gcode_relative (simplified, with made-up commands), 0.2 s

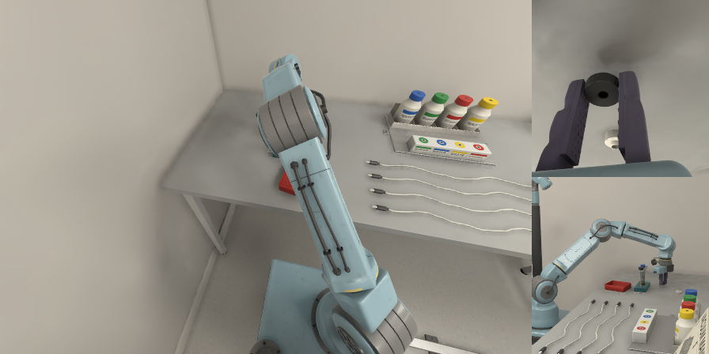R 605 265 32, 0 0 -100, 50 87 0, 24. Camera 13 200 490, 60 12 -79, 20 -98 0

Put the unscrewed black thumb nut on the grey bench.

G91 G1 X0.0 Y0.0 Z-15.8 A0.1 B-0.2 C-0.9 S15.7
